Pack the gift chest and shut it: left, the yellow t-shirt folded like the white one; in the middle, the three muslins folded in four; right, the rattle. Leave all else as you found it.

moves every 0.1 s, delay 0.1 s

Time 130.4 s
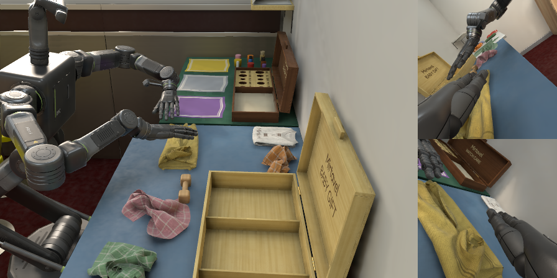C528 R458676559526595515583470547029t556604574i527643597m504653602r482645597l460622586e385639472 L448683629501592462497538592030t555396575i527357597m504346602r482355597l460378585e393640720

R488470481496500506500 L510481505506500500500
R486471479496500507500 L511483505507500500500
R486473477496500507500 L512484506508500500500
R486476477496500507500 L512487506508500500500
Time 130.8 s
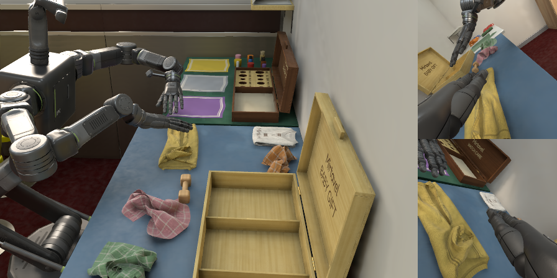C528 R452664550517598510586481548029t556604574i527643597m504653602r482645597l460622586e380631468 L453676632501596471497529596030t555396575i527357597m504346602r482355597l460378585e397636718

R487481480496500507500 L511490505507500500500
R490486485497500505500 L508494504506500500500
R493490490498500504500e494491497 L505496502504500500500
R496495495 L502498501
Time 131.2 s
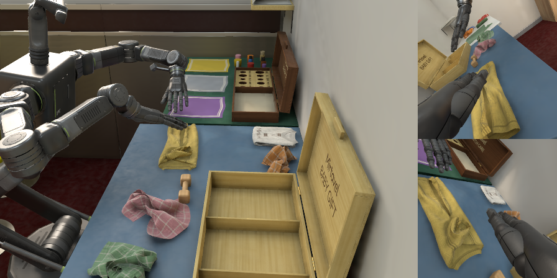C528 R448659544510599506587489549029t556604574i527643597m504653602r482645597l460622586e377628466 L457673634500598479497521598030t555396575i527357597m504346602r482355597l460378585e400634716

R498497499
R499499500
hold
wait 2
Lt503502501i500501502m500501501
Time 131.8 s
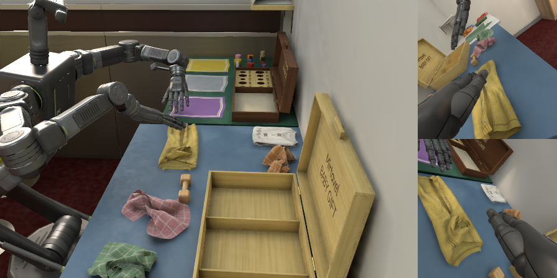C528 R447658543508600505587490549029t556604574i527643597m504653602r482645597l460622586e376626466 L458673634500598480497520598030t555396575i527357597m504346602r482355597l460378585e400633716

Lt519519511i498509510m500507507r501502503
Lt522547530i496521519m500519516r502509509l502502503
Lt499575543i495529521m500533519r503522518l505507508
Lt456588539i496527516m500532515r504530519l508513513
